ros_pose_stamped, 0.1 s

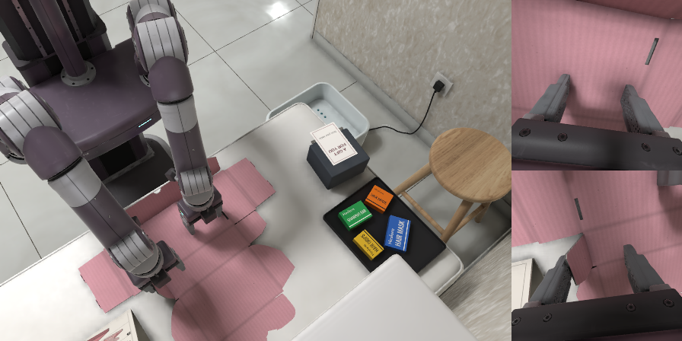R 516 -96 763, 2 12 -99, 0 99 12, 70. L 435 57 712, 0 0 -100, -1 100 0, 70. Base. Camera 843 -113 1754, -37 30 -88, 60 80 2
right_pose: {position: {x: 0.5155, y: -0.0962, z: 0.7629}, orientation: {x: 0.002, y: 0.998, z: 0.060, w: 0.011}}
right_gripper: {position: 0.0702}
left_pose: {position: {x: 0.4351, y: 0.0568, z: 0.7124}, orientation: {x: -0.005, y: 1.000, z: 0.000, w: 0.002}}
left_gripper: {position: 0.0697}
base: {forward: 0.0000, left: 0.0000, turn_left: 0.000}

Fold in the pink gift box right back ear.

right_pose: {position: {x: 0.5174, y: -0.0665, z: 0.7574}, orientation: {x: 0.000, y: 1.000, z: 0.020, w: -0.003}}
right_gripper: {position: 0.0700}
left_pose: {position: {x: 0.4330, y: 0.0573, z: 0.7018}, orientation: {x: -0.001, y: 1.000, z: 0.000, w: 0.000}}
left_gripper: {position: 0.0700}
base: {forward: 0.0000, left: -0.0002, turn_left: -0.001}
